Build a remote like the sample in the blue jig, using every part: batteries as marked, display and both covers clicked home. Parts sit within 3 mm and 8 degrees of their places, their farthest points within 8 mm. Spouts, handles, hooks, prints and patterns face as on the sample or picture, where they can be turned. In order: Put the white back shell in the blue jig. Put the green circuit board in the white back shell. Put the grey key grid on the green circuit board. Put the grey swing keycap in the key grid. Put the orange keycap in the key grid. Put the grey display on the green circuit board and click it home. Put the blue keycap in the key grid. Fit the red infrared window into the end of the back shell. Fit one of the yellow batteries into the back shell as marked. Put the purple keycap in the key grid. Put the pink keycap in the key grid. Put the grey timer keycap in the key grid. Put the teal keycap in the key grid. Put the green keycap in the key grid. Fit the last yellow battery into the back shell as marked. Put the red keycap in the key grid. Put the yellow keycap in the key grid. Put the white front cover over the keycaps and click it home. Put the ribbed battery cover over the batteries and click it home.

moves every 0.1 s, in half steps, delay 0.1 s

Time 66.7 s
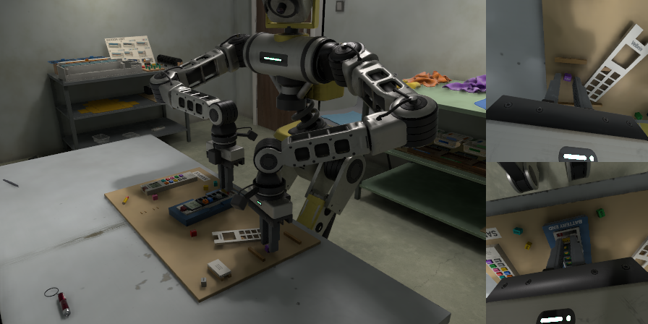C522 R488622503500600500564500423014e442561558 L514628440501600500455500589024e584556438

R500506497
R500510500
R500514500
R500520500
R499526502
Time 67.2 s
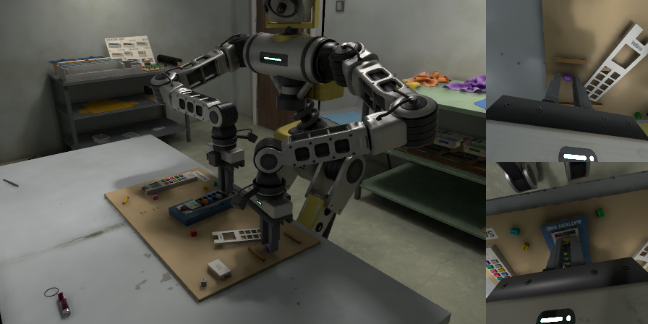C522 R488623502500600500564500423014e442561558 L514628440500600500455500589024e584556438

R499530502
R499534502
R499536502
hold
R499530502
R499520502
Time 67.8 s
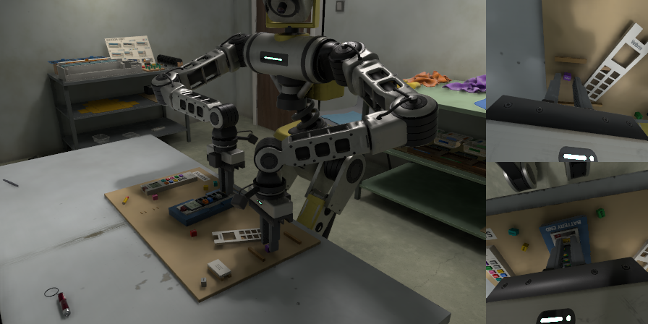C522 R488624502500600499564500423014e443562558 L514628440500600500455500589024e584556438

R499512502
R499504502
R499502502
hold
hold
hold
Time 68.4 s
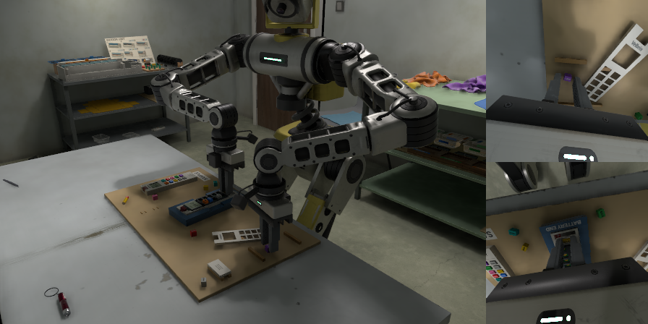C522 R488624502500600500564500423014e443562558 L514628440500600500455500589024e584556438

R499502502500500500506 L500502500500500500486
hold
hold
hold
R500498500 L500494500500500500497
R500482500 L500464500500500500497
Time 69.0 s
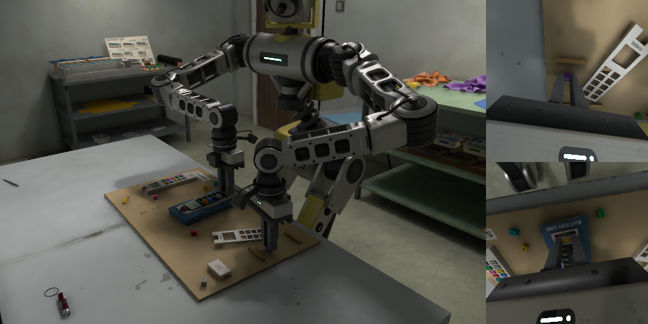C522 R488624502500600499564499423020e442562558 L514628440501600500455500589013e584556438

R496466499 L496434505500500500506
R472468501500502500500 L487442528500498500500e492480494
R445484504500506500500 L474470553500494500500
R414494506500510500500 L458490581500490500500
R392498508500512500500 L447498602500490500500
